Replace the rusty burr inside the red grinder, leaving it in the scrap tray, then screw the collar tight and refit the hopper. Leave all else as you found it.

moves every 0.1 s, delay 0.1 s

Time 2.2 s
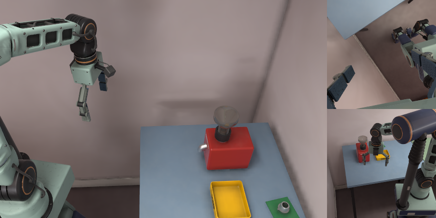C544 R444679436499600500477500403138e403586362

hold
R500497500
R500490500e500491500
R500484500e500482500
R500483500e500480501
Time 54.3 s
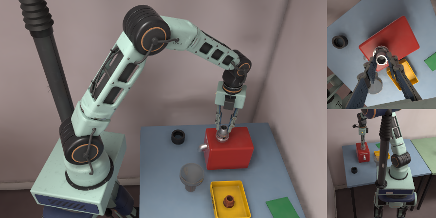C544 R557714444500600500597500474028e490596411

R500505501
R500505501
R500505500
R500505500
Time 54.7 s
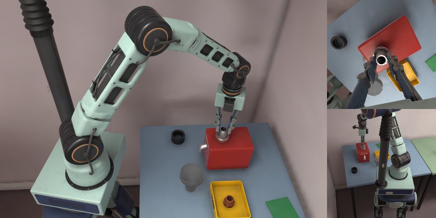C544 R557717444500600500597500474028e491596412

R500505500
R500504500
R500500500
hold
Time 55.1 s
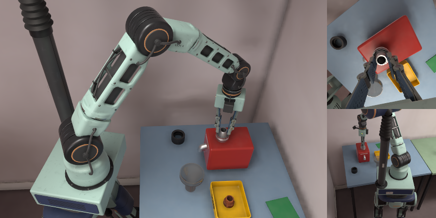C544 R557717444500600500597500474028e492597412

hold
hold
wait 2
R500500500500500500540
R500500500500499500540
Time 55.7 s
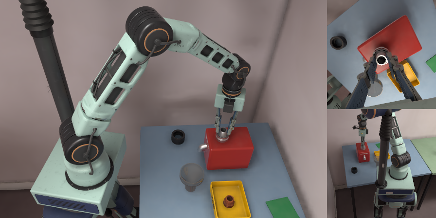C544 R557717444500600500597500474029e492597412

R500500500500499500540
R500500500500500500536
hold
hold
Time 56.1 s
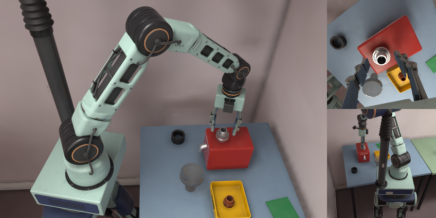C544 R557717444500600500597500475074e492597412

hold
R500493500
R499481500500499500500
R489475506500495500500
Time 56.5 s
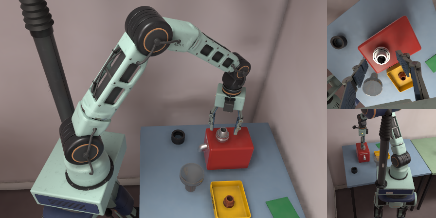C544 R557715444500600500597500475076e491596412

R475479516500490500500
R461490526500483500500
R451503532499476500500
R449516533499471500500
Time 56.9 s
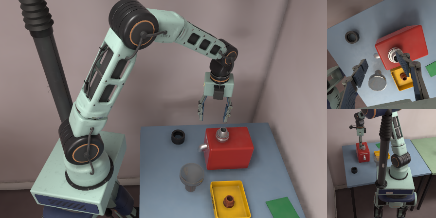C544 R544708452501600500600500494076e483591410

R451528533500469500500
R457539529500468501500
R463548525500469501500
R472554519501472501500
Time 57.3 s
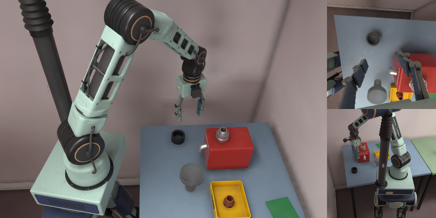C544 R524722466500600499591500541076e481591416

R480557513501476500500
R489550507501483500500
R495538503500490500500
R499522501
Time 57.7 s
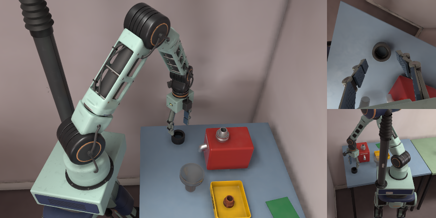C544 R516745471500600500574500567076e490601426

hold
R500500500501500500500
hold
hold
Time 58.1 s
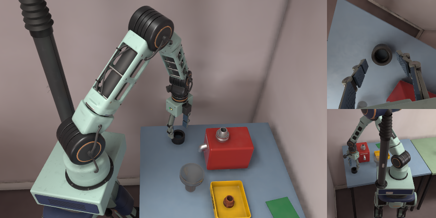C544 R516749471500600500572500569076e493605429

R500507500
R500517501
R501523502
R500524501
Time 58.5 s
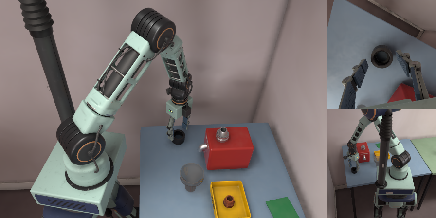C544 R516753471500600500572500569076e494607430

R500517501
R500507500
hold
hold
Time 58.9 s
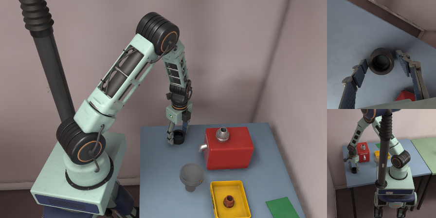C544 R516759471500600500572500569076e497611434

R500500500500500500460
R500500500500500500460
R500500500500500500460
R500500500500500500460
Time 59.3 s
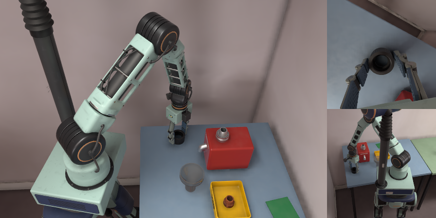C544 R516759471500600500572500569059e496611434

R500500500500500500490
R500500500500500500490
R500500500500500500490
R501492499500499500500e495494499
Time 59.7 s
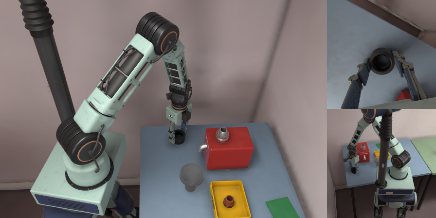C544 R516759471500600500572500569057e496611434

R502480499500497500500e492487492
R506465496500492500500e493480478
R514453490499485500500
R522446485499478500500
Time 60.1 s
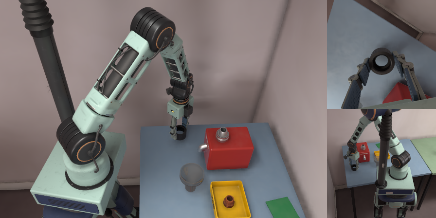C544 R518748470500600500566500575057e494606430

R527444482500473500500
R530446480500470500500
R531448478499468500500
R534450477499467500500
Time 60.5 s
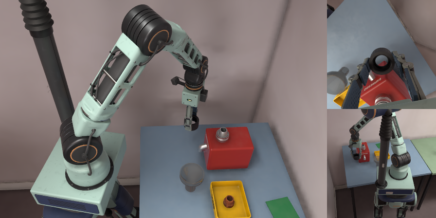C544 R529725462501600500530499595057e491596411

R537453475499467501500
R539460474500470501500
R540467473500473500500
R536485476500478500500
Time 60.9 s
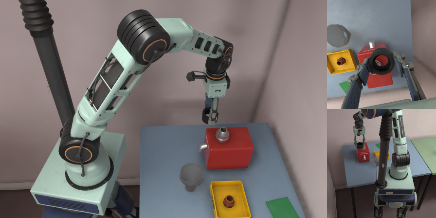C544 R545705451500600501483499599057e489593398

R528506482499484500500
R519523489499489500500
R509531495500492499500
R503529498500495499500
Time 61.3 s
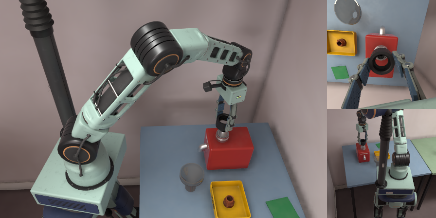C544 R556709444499600500461500592057e496597393

R500520499
R500510500
R500503501
hold
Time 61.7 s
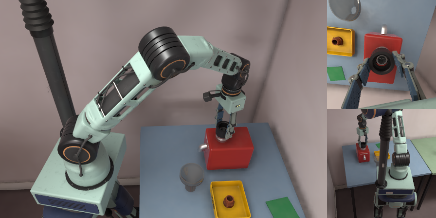C544 R556717444500600500459500591057e500600394

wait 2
R500501500
R499503499
R499505499
R500505500
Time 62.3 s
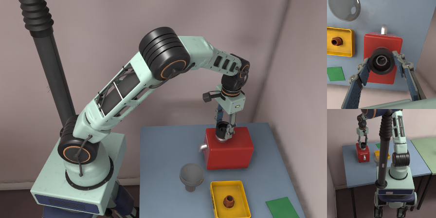C544 R556718444500600500459500591057e501600394

R500505500
R500505500
R500505500
R500504500
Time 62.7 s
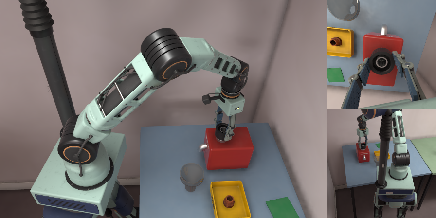C544 R556720444500600500459500591057e502601394

R501503499
R500502500
hold
R500500500500500500500
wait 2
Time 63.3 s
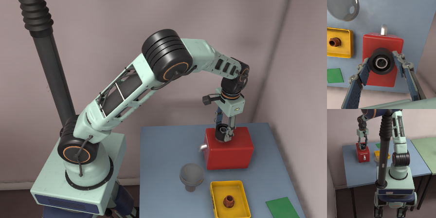C544 R556721444499600500459500591057e502602394

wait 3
R500501500500523499500
R500501500500545499500
R499501500500552500500
R499502500500553500500
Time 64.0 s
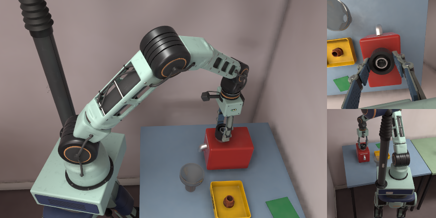C544 R556721444500600500491500600057e501601396

R499502500500553500500
R499502500500553500500
R499502500501553500500
R498502500501552500500
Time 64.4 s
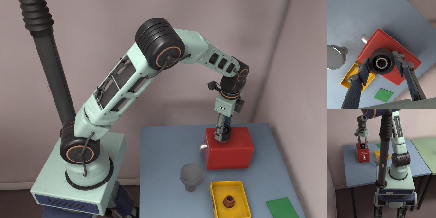C544 R556721445500600500565500576057e498599403

R498502500501553500500
R498502500501554500500
R498502501500553500500e492498516
R498502501500552500500
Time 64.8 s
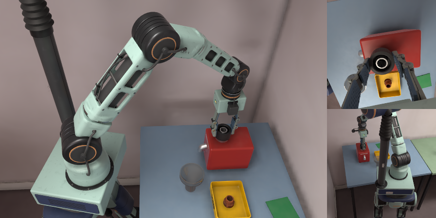C544 R556721445500600500600500506057e495598408

R498502501500552500500
R498502501500553500500
R498502501500553500500
R498502502500553500500
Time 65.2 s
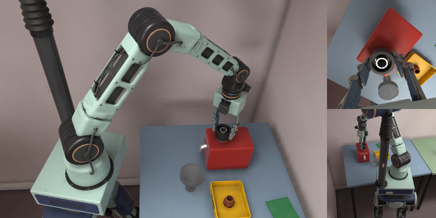C544 R557721444500600500574500432057e493598414

R498502502501553500500
R498503502501553500500e493502516
R498503502501553501500
R498503502501553501500
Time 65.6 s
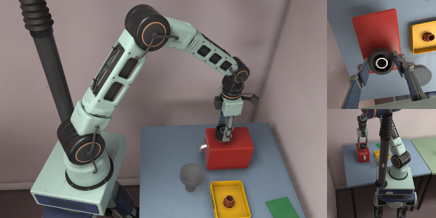C544 R557721444501600500502500400057e490598420

R499503502501553501500
R499503502501552500500
R499503502501552500500
R499503502501553500500
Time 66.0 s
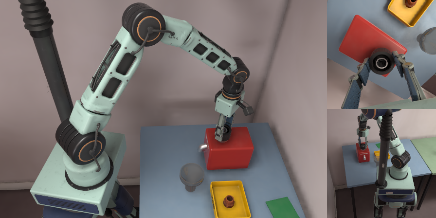C544 R557721443500600499430500428057e488600426

R499503502501553500500
R499503502501553500500e494507518
R500503502501554500500
R500504502500553500500
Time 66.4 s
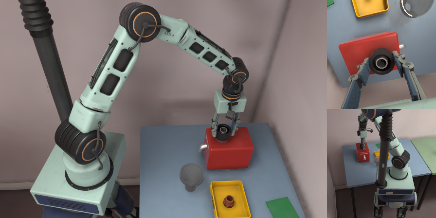C544 R557721443500600500400500501057e485602433

R500504502500553500500
R500504502500553501500
R500504501500553501500
R500504501500549501500
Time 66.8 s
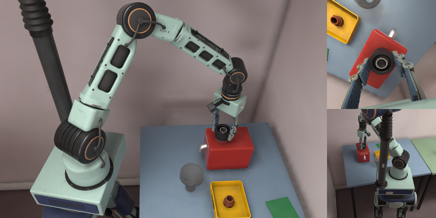C544 R557721443500600500431500573057e482605440

R500504501500531501500
hold
hold
hold
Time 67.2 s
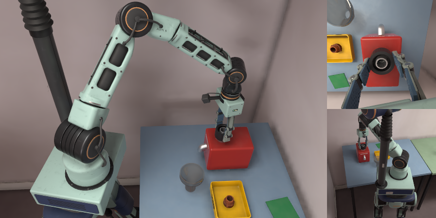C544 R557721443501600500472500596057e480607444

R501500500500500500500
hold
hold
hold
R500500500
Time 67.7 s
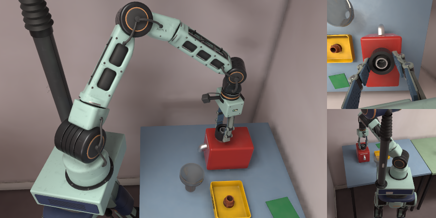C544 R557721443501600500472501596057e480607444

hold
hold
hold
R500500500500500500511
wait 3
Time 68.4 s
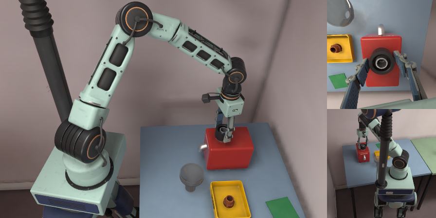C544 R557720443501600500472501596068e480607444

R500501500500495500500
R500502500501475500500
R500503500501456500500
R500502500500448500500
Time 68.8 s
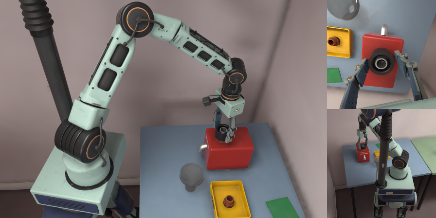C544 R557721443500600500449500586068e481606442

R500500500500447500500
R500499500500447500500
R501499500500447499500
R500500501500447499500
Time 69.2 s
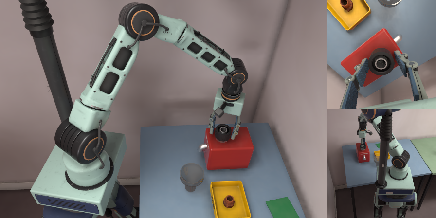C544 R557721443500600500403500524068e484602435

R500500500500447500500
R500500500500447500500
R500499500500448500500
R499500500500447500500
